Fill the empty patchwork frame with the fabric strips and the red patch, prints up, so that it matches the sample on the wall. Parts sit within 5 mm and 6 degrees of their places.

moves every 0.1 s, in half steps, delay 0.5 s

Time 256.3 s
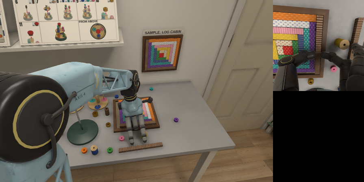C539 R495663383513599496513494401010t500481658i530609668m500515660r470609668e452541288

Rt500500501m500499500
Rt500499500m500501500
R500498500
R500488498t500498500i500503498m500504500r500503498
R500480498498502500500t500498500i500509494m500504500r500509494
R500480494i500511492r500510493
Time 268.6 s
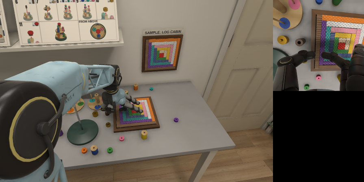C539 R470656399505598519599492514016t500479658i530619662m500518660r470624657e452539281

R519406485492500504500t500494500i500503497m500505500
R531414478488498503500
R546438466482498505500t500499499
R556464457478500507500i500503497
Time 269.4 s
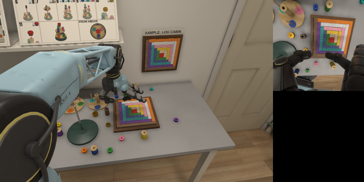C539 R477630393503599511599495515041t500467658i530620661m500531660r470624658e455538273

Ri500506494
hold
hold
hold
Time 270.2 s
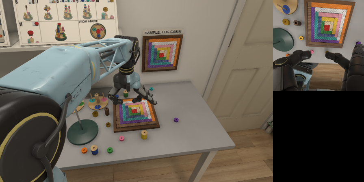C539 R485628387500600501599500515041t500467658i530619662m500531660r470624658e456538276

hold
hold
hold
hold
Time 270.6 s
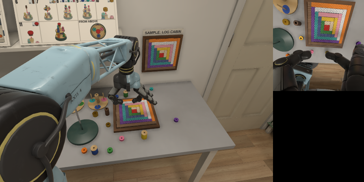C539 R485628387500600501599500515041t500467658i530619662m500531660r470624658e456538276

hold
hold
hold
hold
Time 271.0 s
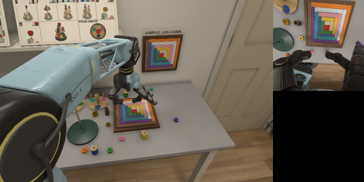C539 R485628387500600501599500515041t500467658i530619662m500531660r470624658e456538276

done
